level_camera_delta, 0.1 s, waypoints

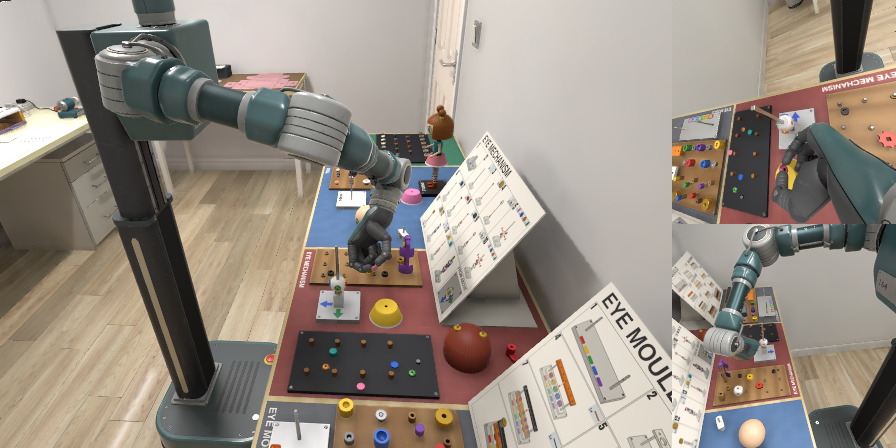R 62 524 677, 22 46 -86, -80 59 11, 2, tips 17 33 107, 18 58 108, 6 43 67, -10 41 60, -21 40 54. Base. Camera 615, -2 52 85, 100 4 0

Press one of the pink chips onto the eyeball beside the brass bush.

R488501510489512489498t500502499i500497499m500500500r500500500l500499500 B500501500
